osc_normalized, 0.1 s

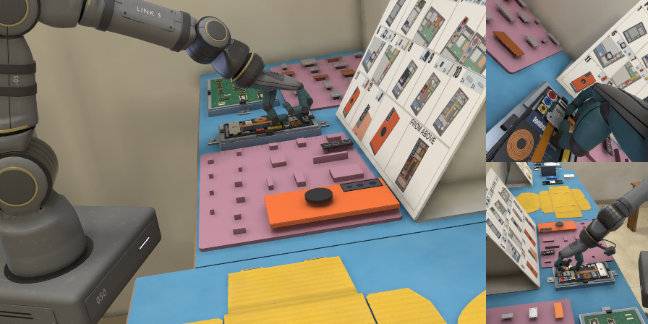R 443 274 19, 12 4 -99, 94 33 13, 4, tips 14 28 87, 15 54 92, 5 36 62. Base. Camera 667 -633 352, -32 86 -39, 95 28 -14

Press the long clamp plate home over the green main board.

[0.004, 0.004, 0.014, 0.000, 0.000, 0.000, 0.75, 0.001, -0.011, 0.010, 0.000, 0.000, 0.000, 0.000, 0.000, 0.000, 0.000, 0.000, 0.000]
